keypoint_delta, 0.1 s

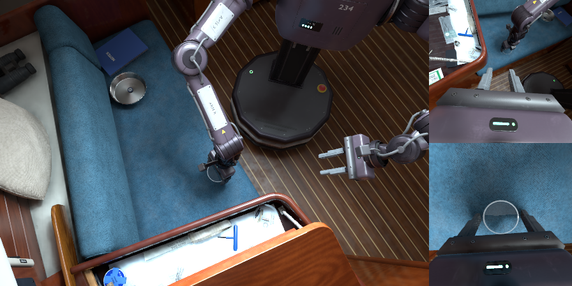R 1 1231 263, -19 98 -12, -50 0 86, 90. L 302 871 207, -67 74 0, 0 0 100, 36. Camera 1760, -1 96 30, 100 1 0

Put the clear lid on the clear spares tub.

R500505500497499507504499494 L500500499499501501499501501
